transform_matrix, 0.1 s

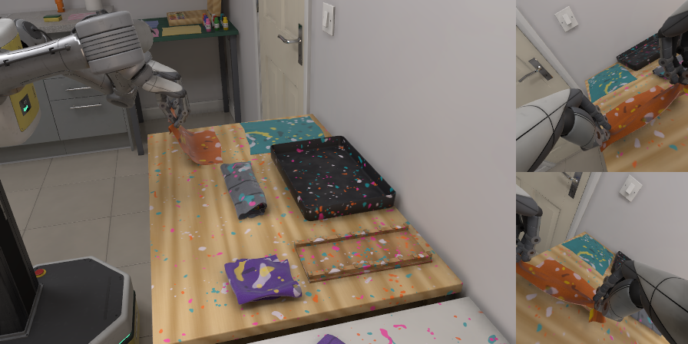R 518 -69 932, 2 2 -100, 100 1 2, 0, tips 18 49 133, 26 59 136, 7 57 135, -11 53 131. L 513 112 915, 2 -14 -99, -100 -1 -2, 0, tips 18 -47 133, 26 -59 136, 6 -58 135, -11 -53 131. Base. Camera 528 -1284 1427, 16 86 -49, 98 -20 -4
right matrix: -0.014 1.000 0.021 0.518 1.000 0.014 0.016 -0.069 0.016 0.021 -1.000 0.932; gripper: 0.000; thumb: 0.018 0.049 0.133; index: 0.026 0.059 0.136; middle: 0.007 0.057 0.135; ring: -0.011 0.053 0.131
left matrix: 0.012 -1.000 0.021 0.513 -0.990 -0.014 -0.142 0.112 0.142 -0.019 -0.990 0.915; gripper: 0.000; thumb: 0.018 -0.047 0.133; index: 0.026 -0.059 0.136; middle: 0.006 -0.058 0.135; ring: -0.011 -0.053 0.131
base: 0.000 0.000 0.000

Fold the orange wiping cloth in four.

right matrix: -0.015 1.000 0.000 0.534 1.000 0.015 0.017 -0.069 0.017 0.000 -1.000 0.939; thumb: 0.020 0.072 0.121; index: 0.022 0.043 0.128; middle: 0.006 0.050 0.131
left matrix: 0.014 -1.000 0.001 0.530 -0.990 -0.014 -0.142 0.112 0.142 0.001 -0.990 0.930; thumb: 0.019 -0.056 0.130; index: 0.023 -0.049 0.133; middle: 0.006 -0.056 0.134; ring: -0.011 -0.052 0.132
